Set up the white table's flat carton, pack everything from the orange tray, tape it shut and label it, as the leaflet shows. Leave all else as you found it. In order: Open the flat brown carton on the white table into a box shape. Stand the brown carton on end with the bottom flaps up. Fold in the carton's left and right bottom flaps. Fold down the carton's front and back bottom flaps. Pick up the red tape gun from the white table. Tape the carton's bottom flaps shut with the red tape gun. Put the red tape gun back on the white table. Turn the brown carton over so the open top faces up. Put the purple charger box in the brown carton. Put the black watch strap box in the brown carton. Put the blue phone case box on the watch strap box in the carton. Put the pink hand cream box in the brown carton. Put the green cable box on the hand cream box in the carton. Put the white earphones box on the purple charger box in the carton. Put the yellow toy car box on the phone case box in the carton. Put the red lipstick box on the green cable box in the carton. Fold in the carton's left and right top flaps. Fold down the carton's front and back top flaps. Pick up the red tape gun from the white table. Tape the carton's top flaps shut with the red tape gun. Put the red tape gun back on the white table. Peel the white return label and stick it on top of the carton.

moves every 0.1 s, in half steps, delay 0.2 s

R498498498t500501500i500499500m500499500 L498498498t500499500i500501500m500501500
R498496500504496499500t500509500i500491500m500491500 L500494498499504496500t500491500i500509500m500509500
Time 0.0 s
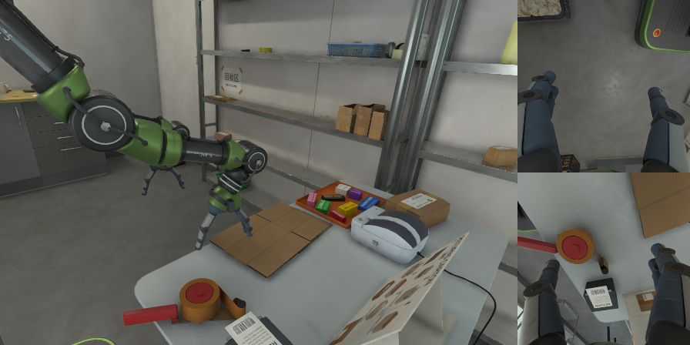C522 R478614422500600500585500553126t500425646i512574647m488574647e426527386 L406625515500600500415500447126t500575645i512426647m488426647e358532477

R501492504510490497500t500512500i500488500m500488500 L504486497499510492500t500488500i500512500m500512500
R503486510522478495500t500511500i500489500m500489500 L511474494499524482500t500489500i500511500m500511500
R506478515533466491500t500510499i500490499m500490499 L519458491498538472500t500489500i500511500m500511500
R507470521545454490500t500511500i500489500m500489500 L525446488499552464500t500489500i500511500m500511500
R507466521549448489500t500511500i500489500m500489500 L528434486500560458500t500489500i500511500m500511500
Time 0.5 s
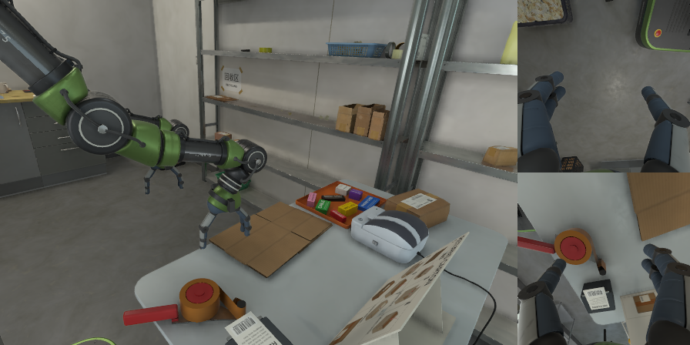C522 R479613423501600506581495558106t500437646i512561647m488561647e423529384 L407623515505600499412504453107t500563646i512439647m488439647e354535474

R505462520551444487500t500512500i500488500m500488500 L528430484500566458500t500489500i500511500m500511500
R502458516548442485500t500511500i500489500m500489500 L526426484502570457500t500489500i500511500m500511500
R497452510546440481500t500511500i500489500m500489500 L522424483505572461500t500489500i500511500m500511500
R493448505542438480500t500511500i500488500m500488500 L518422481507572463500t500489500i500511500m500511500
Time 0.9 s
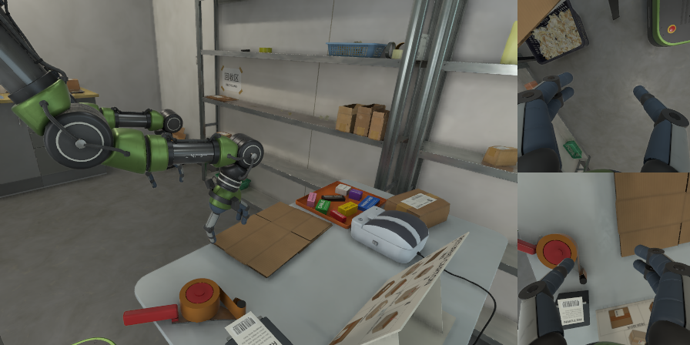C522 R480607427502595532561473574079t500451646i512547647m488547647e416534377 L413613512526596494405525483081t500550646i512452647m488452647e346539468

R488444500539436476500t500512500i500488500m500488500 L513418480511574466500t500489500i500512500m500512500
R483440492535434475500t500512500i500488500m500488500 L509416479514574470500t500488500i500512500m500512500
R480438485530434471500t500512500i500488500m500488500 L503414477516574473500t500488500i500512500m500512500
R475438479528434470500t500513500i500487500m500487500 L499414476519574477500t500487500i500513500m500513500
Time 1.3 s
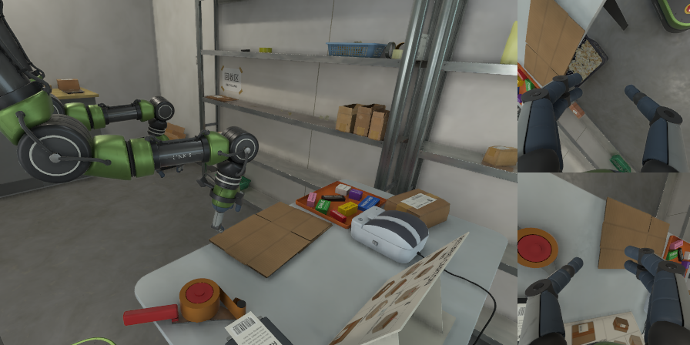C522 R480600429498586551535453581056t500463646i512536647m488536647e411537373 L416602510539591485411542517058t500538646i512463647m488463647e340541464

R472438472524432468500t500502499i500498499m500498499 L497414476521574479500t500487500i500513500m500513500
R469438466520432467500t500511497i500492498m500492498 L495418477524572481500t500494498i500505499m500505499
R468438462517434465500t500505500i500495500m500495500 L493428481522562485500t500483494i500513496m500513496
R466440460513436466500t500509497i500493498m500493498 L494444485519548489500t500494499i500504499m500504499
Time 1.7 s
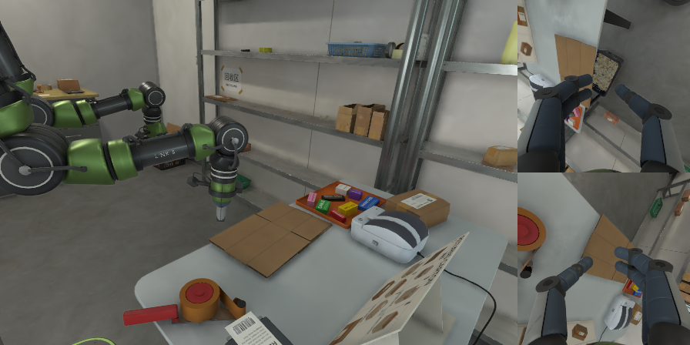C522 R475589426489577563492436577031t500475645i512524646m488524646e401541366 L416587506544587476435549558024t500521646i512479647m488479647e334543459

R469448466512446468500t500518492i500485495m500485495 L495464491511532492500t500486496i500511497m500511497
R476460473509458475500t500503500i500498500m500498500 Lt500504502i500498501m500498501
R485474482506472485500t500508497i500493498m500493498 L498492498t500507503i500497502m500497502
Rt500489505i500507503m500507503 Lt500509503
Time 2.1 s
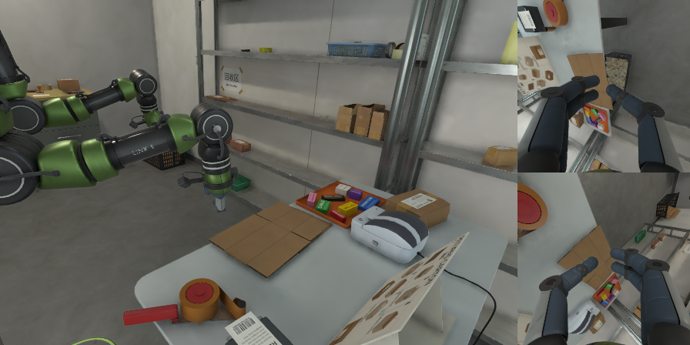C522 R471581421482575564460435565012t500486642i512515644m488515644e396542363 L416579504542587473454546576008t500511643i512486645m488486645e332543457

Li500497501m500497501
Rt500491504
R498498498
hold
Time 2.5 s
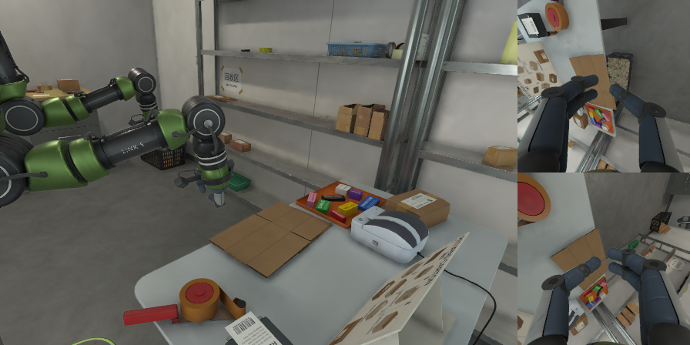C522 R469578418479575563448437557017t500483645i512517646m488517646e393543362 L416578504542586472457546578017t500518645i512484647m488484647e332543457

hold
hold
hold
R496498499 L498498498
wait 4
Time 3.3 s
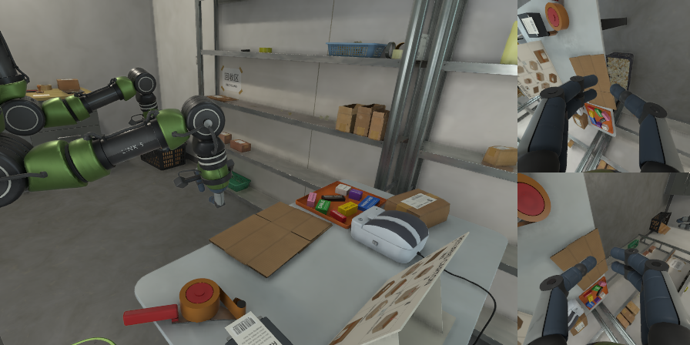C522 R469578418479575563448437558020t500481646i512518646m488518646e393543361 L416578504542586472457546578017t500518645i512483646m488483646e331543457

B500502498
B500506493
R498498500 B501512486
B502519479
L494500503 B502526472
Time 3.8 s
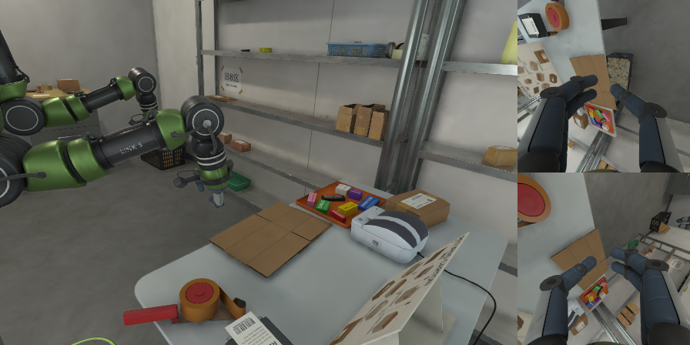C522 R469578417480575563449437558020t500481646i512518646m488518646e391543362 L416578503542586472458546578017t500518645i512483646m488483646e332543459

B502532466
B503537459
B504543453
B505548447
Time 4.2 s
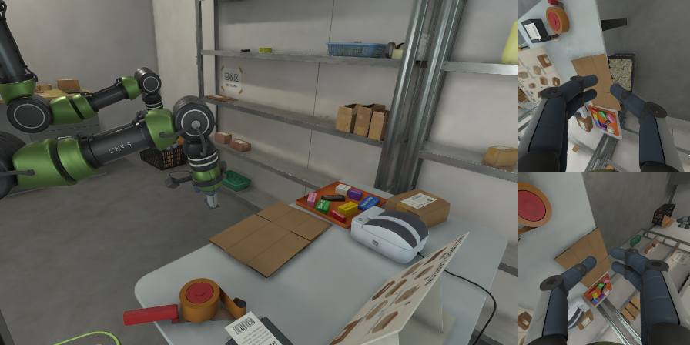C522 R465578416485575565454437562020t500481646i512518646m488518646e383543368 L420578506539586468465546581017t500518645i512483646m488483646e332543470

B506553442
B507557437
B507561432
B508564428
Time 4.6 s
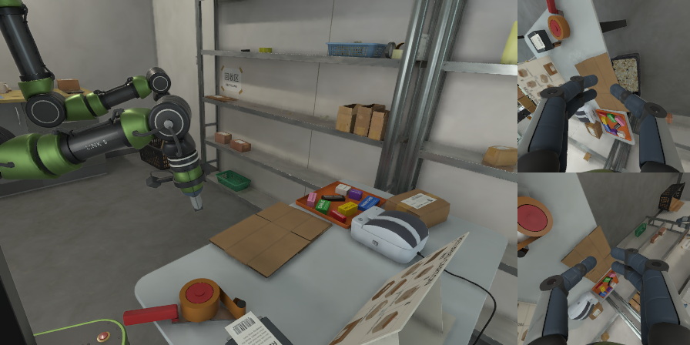C522 R459578414496575567464437569020t500481646i512518646m488518646e369543380 L428578510534586462478546586017t500518645i512483646m488483646e336543489

B508567425
B509570423
B509572421
B510573419
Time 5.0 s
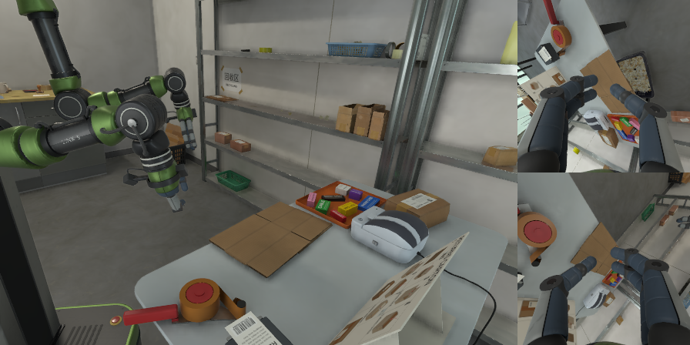C522 R450578413509575566479437575020t500481646i512518646m488518646e355543399 L440578513525586456496546589017t500518645i512483646m488483646e346543512

B509574418
B510574417
B510574418
B510572419
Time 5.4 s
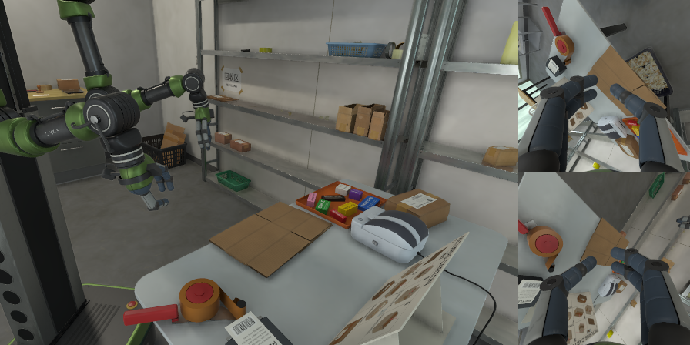C522 R440578414525575562497437577020t500481646i512518646m488518646e345543422 L454578513514586452517546587017t500518645i512483646m488483646e362543534

B509571421
B508569423
B508567426
B508564429
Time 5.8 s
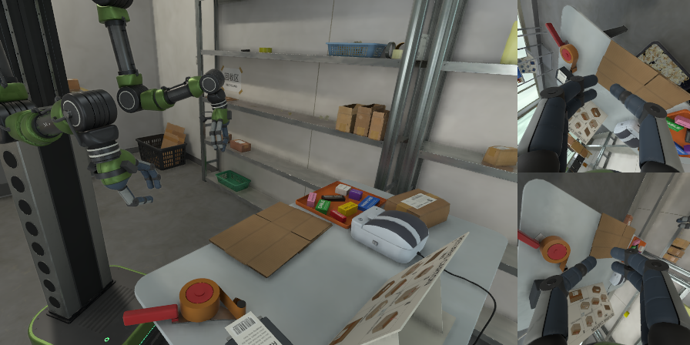C522 R431578417538575554515437576020t500481646i512518646m488518646e340543447 L467578511502586450537546581017t500518645i512483646m488483646e382543552

B507560433
B506556438
B505552443
B505547448
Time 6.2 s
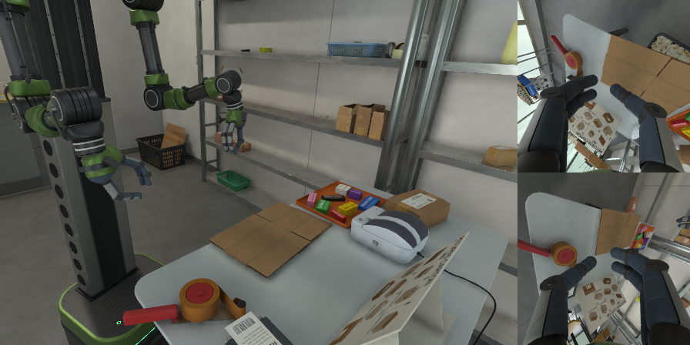C522 R424578421548575546530437571020t500481646i512518646m488518646e340543468 L478578506492586450552546572017t500518645i512483646m488483646e402543563

B504541453
B504536460
B503530467
B502524473
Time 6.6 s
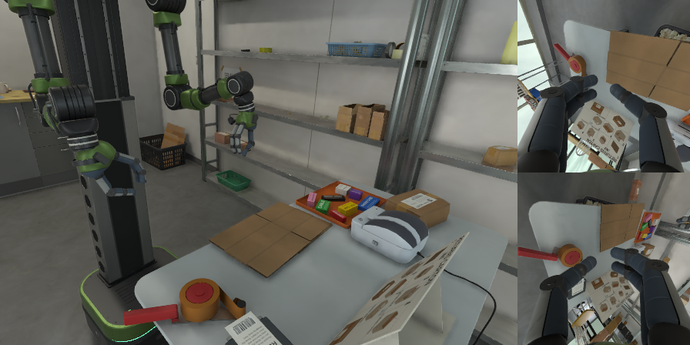C522 R419578425554575538540437566020t500481646i512518646m488518646e343543483 L485578501485586452562546563017t500518645i512483646m488483646e417543568

B501518480
B500512487
hold
hold
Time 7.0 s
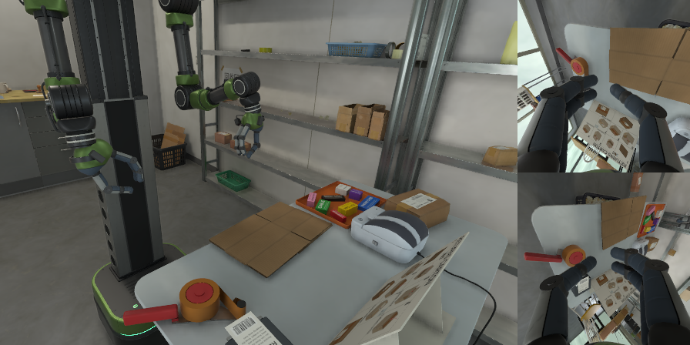C522 R417578427557575534545437563020t500481646i512518646m488518646e344543489 L488578498482586453566546559017t500518645i512483646m488483646e424543570

hold
hold
hold
hold
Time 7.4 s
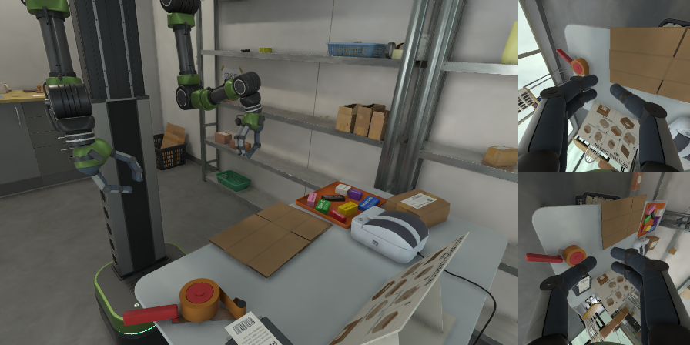C522 R416578427557575534545437563020t500481646i512518646m488518646e345543490 L488578498481586453567546559017t500518645i512483646m488483646e425543570

hold
hold
hold
hold
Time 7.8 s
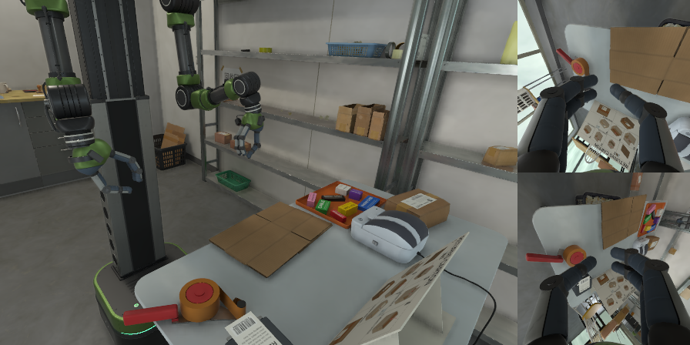C522 R416578427557575534545437563020t500481646i512518646m488518646e345543490 L488578498481586453567546559017t500518645i512483646m488483646e425543570

B500502500
B502511501
B504525502
B507539504
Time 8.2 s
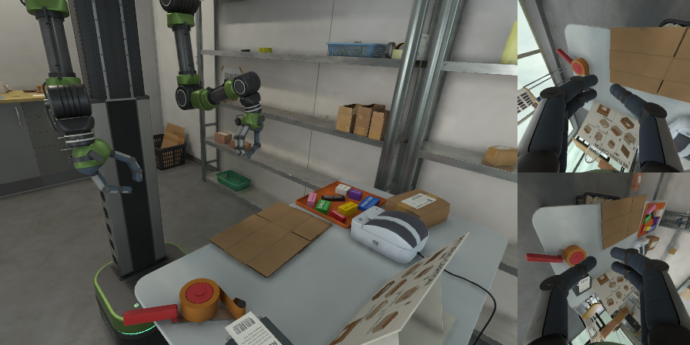C522 R416578427557575534545437563020t500481646i512518646m488518646e346543490 L488578498482586453567546559017t500518645i512483646m488483646e426543571

B508550505
B510557506
B510562506
B511562506
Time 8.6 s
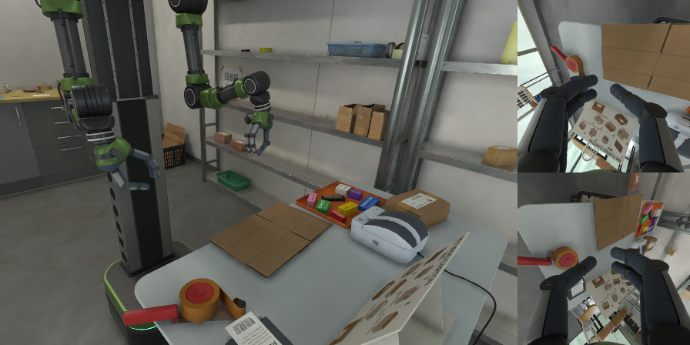C522 R432578438557575535544437563020t500481646i512518646m488518646e363543501 L503578509482586453566546559018t500518645i512483646m488483646e441543583

B510559506
B509552505
B507542504
B505530503
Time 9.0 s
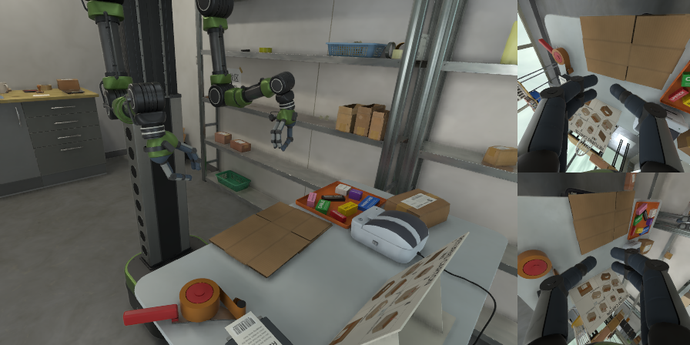C522 R453578452556575535544437564020t500481646i512518646m488518646e379543512 L523578525483586452565546560018t500518645i512483646m488483646e457543595

B502517502
hold
hold
hold
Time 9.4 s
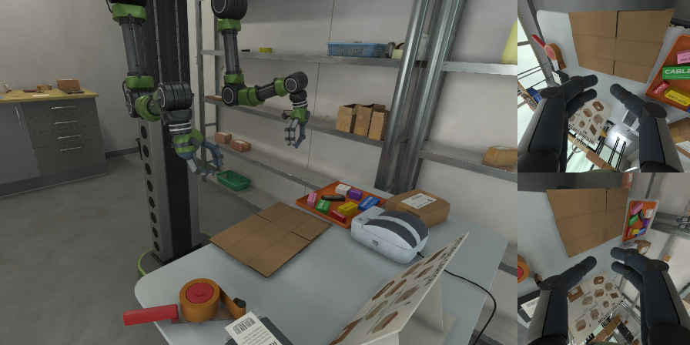C522 R466578461556575536543437565020t500481646i512518646m488518646e391543520 L535578534483586452564547561018t500518645i512483646m488483646e468543604

hold
hold
hold
hold
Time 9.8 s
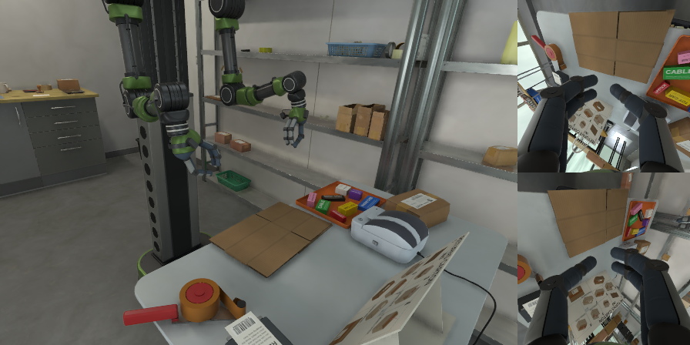C522 R464578460556575536543437564020t500481646i512518646m488518646e391543520 L533578533483586453565546561018t500518645i512483646m488483646e468543604

hold
hold
hold
hold
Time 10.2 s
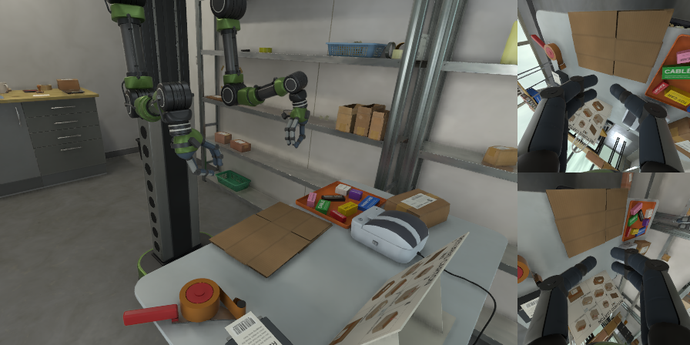C522 R465578461556575536543437565020t500481646i512518646m488518646e391543520 L534578534483586452564546561018t500518645i512483646m488483646e468543604

hold
hold
hold
R498506502e502506498 L498506502e502506500
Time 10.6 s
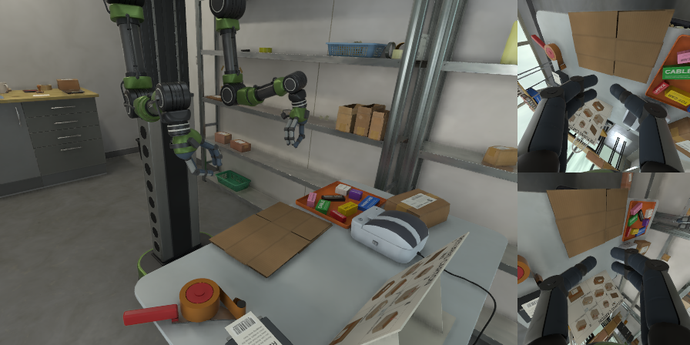C522 R465578461556575536543437565020t500481646i512518646m488518646e391543520 L534578534483586452564546561018t500518645i512483646m488483646e468543604

R498518502e502520498 L498518502e502520500
R498536502e502536498 L498534502e502536500
R498552502e500548500 L498550502e500548500
R498564500e500554500 L498566500e500554500
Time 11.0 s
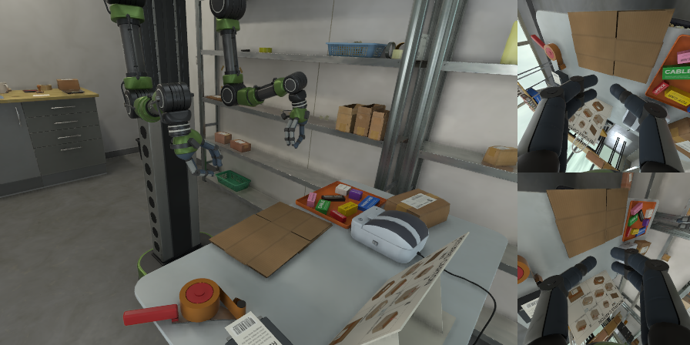C522 R465579461556575536543437565020t500481646i512518646m488518646e391543520 L534579534483586452564546561018t500518645i512483646m488483646e468544604

R498564500e500556500 L498566500e500556500
R498560500e500556500 L498562500e500556500
R498556502e500556500 L498556502e502556500
R498556502e502556500 L498554502e502556500
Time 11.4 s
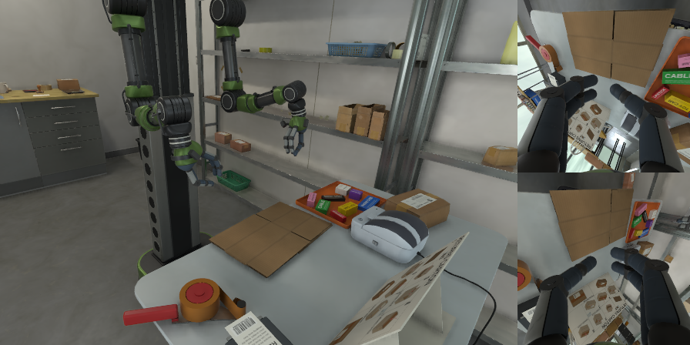C522 R465589461556575536543437565020t500481646i512518646m488518646e391554521 L534589534483586452564546561018t500518645i512483646m488483646e468554604

R498556502e502556498 L498554502e502556500
R500554502e502556498 L498554502e502556498
R500552502e502556498 L500554502e502556498
R500552500e502556498 L500554502e502556498
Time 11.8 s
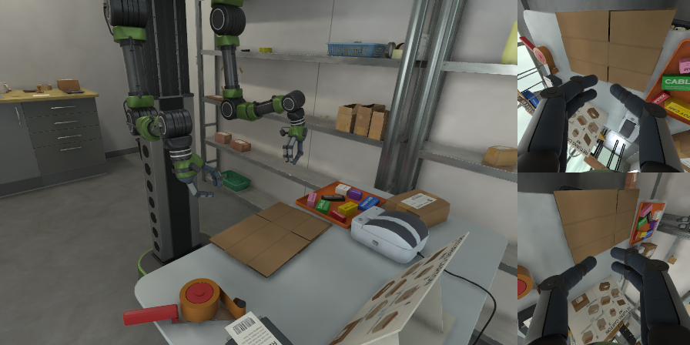C522 R465598461556575536543437565020t500481646i512518646m488518646e391562521 L534598534483586452564546561018t500518645i512483646m488483646e468563604

R498554500e502556498 L500554502e502556498
R498554500e502556498 L498554500e502556498
R498552502e502556498 L498550500e502556498
R498542502e502556498 L498540500e504556497
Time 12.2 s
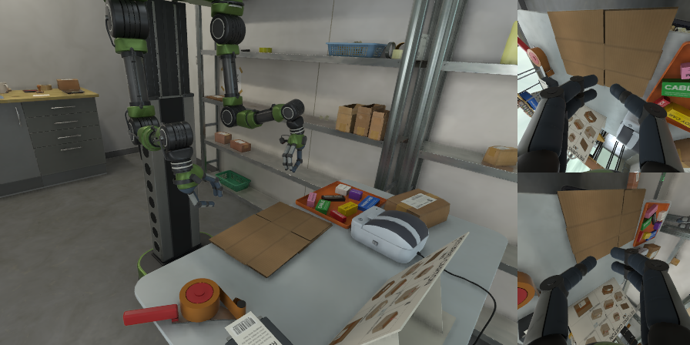C522 R465607461556575536543437565020t500481646i512518646m488518646e391571521 L534607534483586452564546561018t500518645i512483646m488483646e468572604

R498526502e502540498 L498526502e504540497
hold
hold
hold
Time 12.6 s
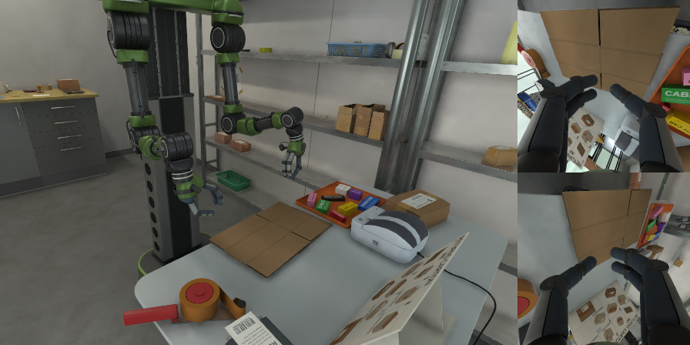C522 R465613461556575536543437565020t500481646i512518646m488518646e391578521 L534613534483586452564546561018t500518645i512483646m488483646e468578604

R501514492 L506514501
R503530481 L516532502
R511562460 L535566501
R516588441 L549594501
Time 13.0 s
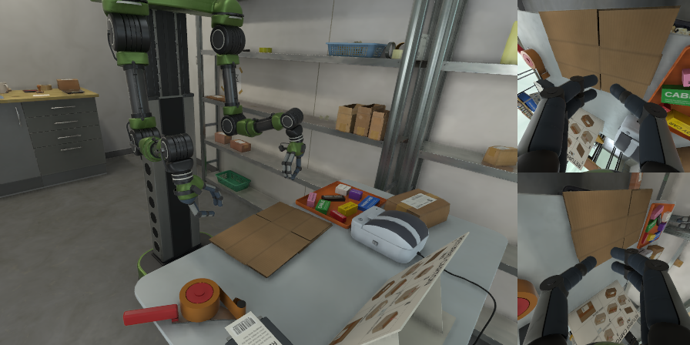C522 R465614460556575536543437565020t500481646i512518646m488518646e391578520 L534614534483586452565546561018t500518645i512483646m488483646e468579604

R518608429 L561616502
R518612425 L563620503
R513596438 L553600503
R510570454 L537574505
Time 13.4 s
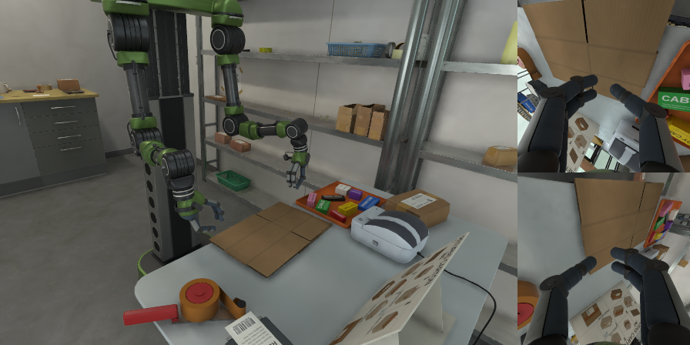C522 R467628451556574537543436564020t500481646i512518646m488518646e396577512 L542629534483586452564546561018t500518645i512483646m488483646e472578601

R505540475 L521542503
hold
L502506502500498498500
hold
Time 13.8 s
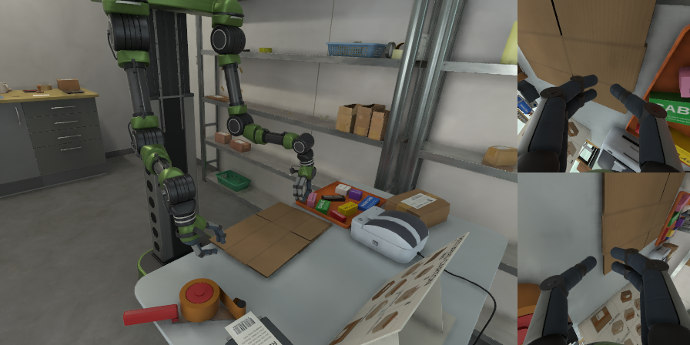C522 R469639444556574537543436564020t500481646i512518646m488518646e399575507 L548641534483586452564547561018t500518645i512483646m488483646e476577600

hold
hold
L500504500
L500510500
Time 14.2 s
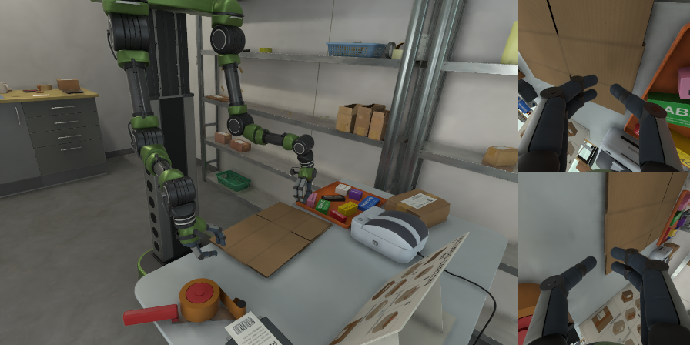C522 R469639444556575536543437565020t500481646i512518646m488518646e399575507 L548641534484586452564546561018t500518645i512483646m488483646e476577600

L502524498
L501536496
L501546494
L501550492500502500500
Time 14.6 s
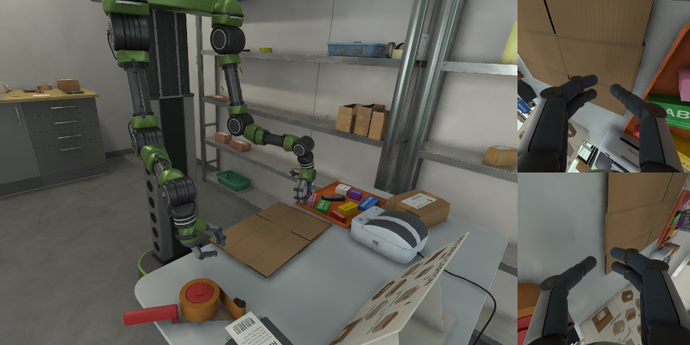C522 R469639444556575536543437565020t500481646i512518646m488518646e399575507 L549644534484586452564546561018t500518645i512483646m488483646e476577599

L501544494
L502534498
L500522500
L500514502
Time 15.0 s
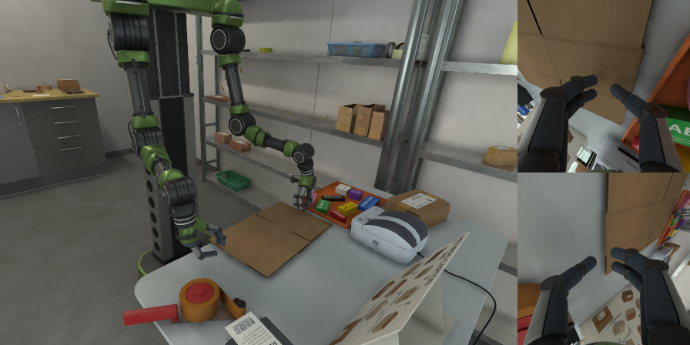C522 R469640444556575536543437565020t500481646i512518646m488518646e399575507 L549652532483586452565546561018t500518645i512483646m488483646e478576598

L498508502
hold
hold
Lt500501501
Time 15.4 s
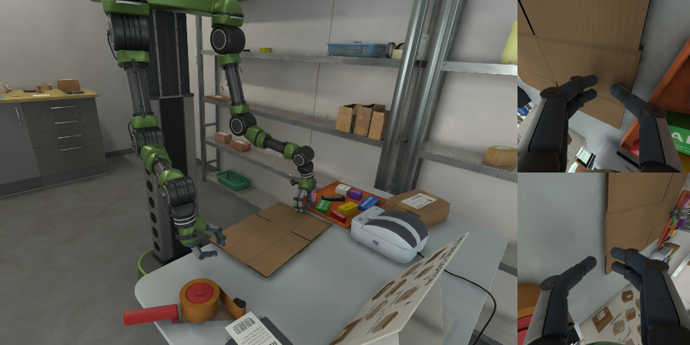C522 R469639444556575536543437565020t500481646i512518646m488518646e399575507 L549653532483586452565546561016t500517645i512483646m488483646e479576597

L498502500t500502501
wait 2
Lt500503501
hold
Lt500504501
L495502497
L493502491
L489502481t500504501
L486502474
L485502468t500504502
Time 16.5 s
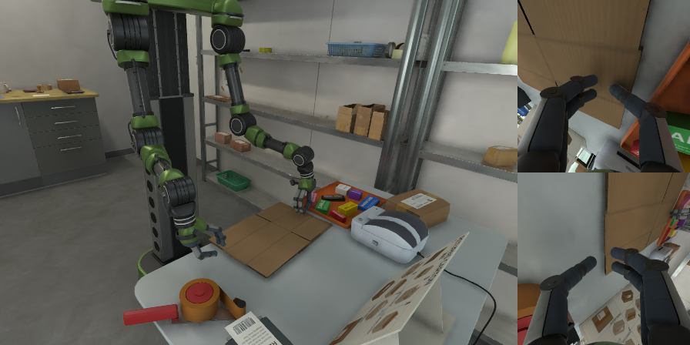C522 R469639444556575536543437565020t500481646i512518646m488518646e399575507 L549653532483586452565546561017t500517645i512483646m488483646e479576597

L483502466t500504502
L483502464
L483502464
L483502464t500505501
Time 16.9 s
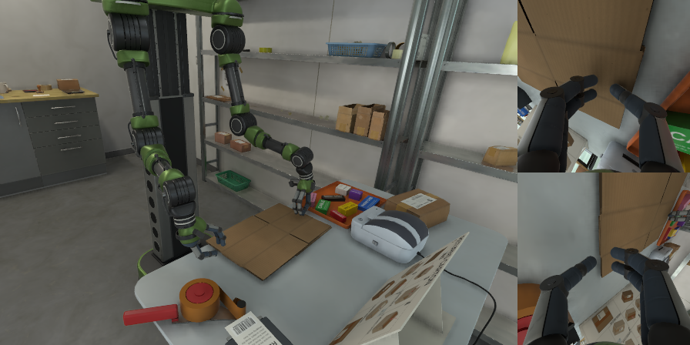C522 R469639444556575536543437565020t500481646i512518646m488518646e399575507 L547653528483586453565546561017t500517645i512483646m488483646e479576595

L483502464
L486502470
L487502478
L492502485t500504502
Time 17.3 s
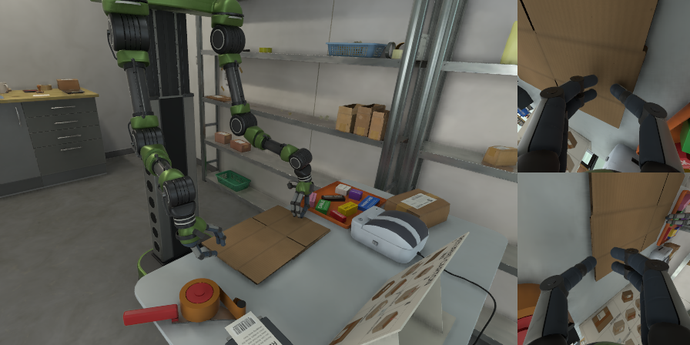C522 R469639444556575536543437565020t500481646i512518646m488518646e399575507 L545653522483586453565546561018t500518645i512483646m488483646e480575593

hold
hold
Lt500503501
hold
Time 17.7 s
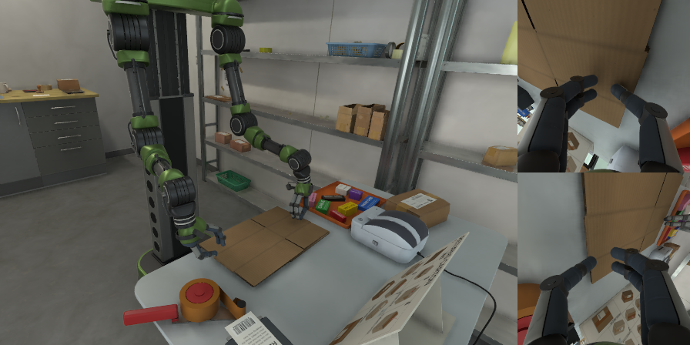C522 R469639444556575536543437565020t500481646i512518646m488518646e399575507 L544653519483586453565546561018t500519646i512483646m488483646e480575592

hold
L498492500
L498486502
L503476510
L513470518t500499500
L527472535t500498499
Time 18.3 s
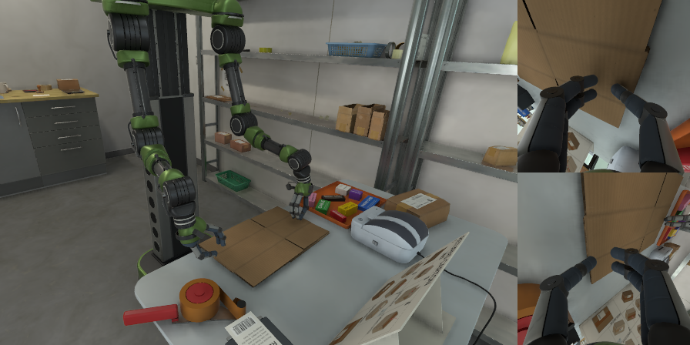C522 R469640444556575536543437565020t500481646i512518646m488518646e399575507 L544652519483586453565546561020t500521646i512483646m488483646e480575592

L537478545t500497499
L534486544
L529490534
hold
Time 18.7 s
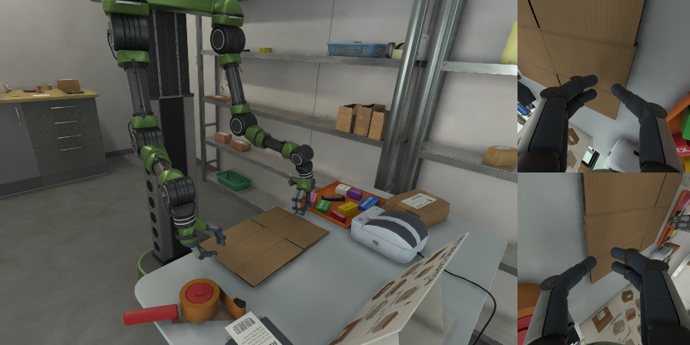C522 R469639444556575536543437565020t500481646i512518646m488518646e399575507 L548648524483586452565546561019t500519646i512483646m488483646e480575594

L508496511
hold
hold
hold
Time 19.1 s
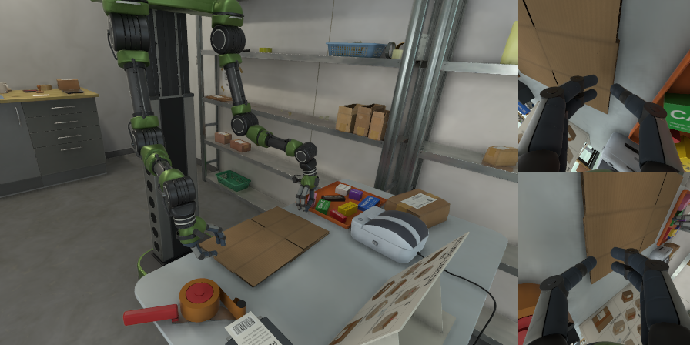C522 R469639444556575536543437565020t500481646i512518646m488518646e399575507 L551647527483586452565546561018t500518646i512483646m488483646e481575595

R500506502 L498502500
R502514502 L498506500
R507528503 L495514497500502498500
R511540505498500500500 L493520495500504498500
R515550506 L491526493500506498500
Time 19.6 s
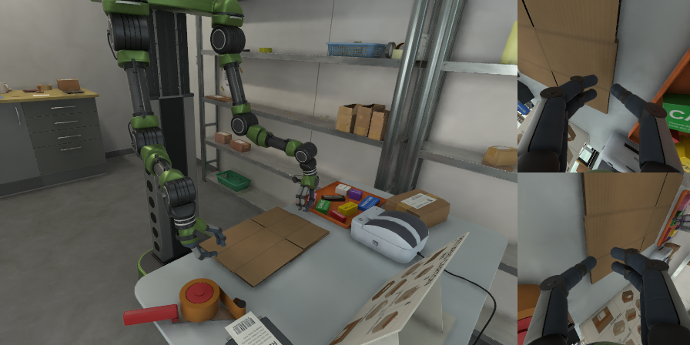C522 R469640444556575536543437565020t500481646i512518646m488518646e399575507 L551648527483586452565546561018t500518646i512483646m488483646e481575595

R515556506 L491528493500508500500
R511548505 L493528495
R507538503 L495524497
R503526504 L498518500
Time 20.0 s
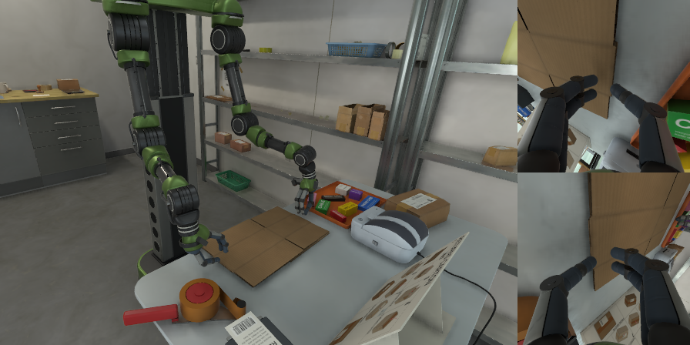C522 R472649444556575536543437565020t500481646i512518646m488518646e401574505 L550652526482586453567546558018t500518646i512483646m488483646e482575594

R500516502 L498514500
R498508502
hold
hold
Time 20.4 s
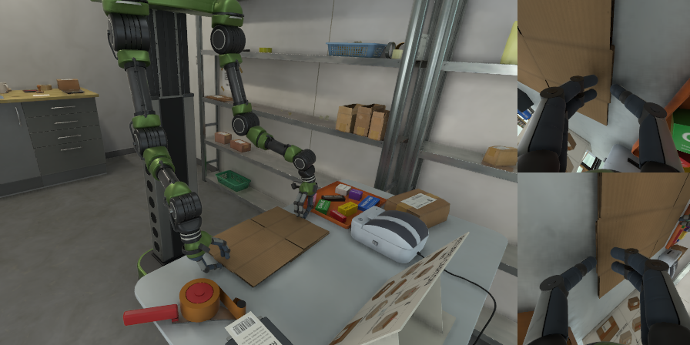C522 R472653445556575536543437565020t500481646i512518646m488518646e402573504 L549655526481586453568546558017t500518645i512483646m488483646e482575593

hold
R503500504 L496502501
R505500505 L494500499t500502500
R507500509 L493500497t500502501
R510500511 L491500495
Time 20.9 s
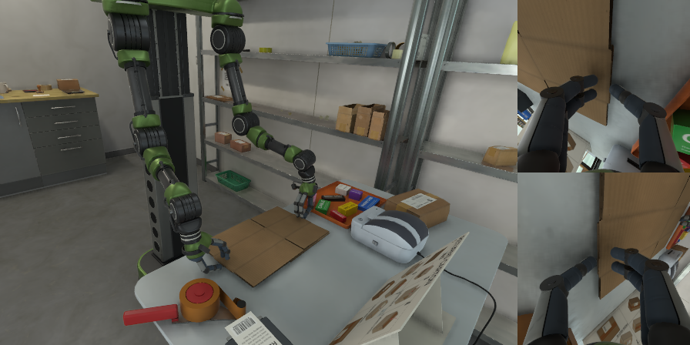C522 R472654445556575535543437565020t500481646i512518646m488518646e402573504 L549655525482586453568546558017t500517645i512483646m488483646e482575593

R510500515 L491500495t500502501
R512500514 L491500493
R510500515 L491500495t500502501
R510500511 L491502495t500502501
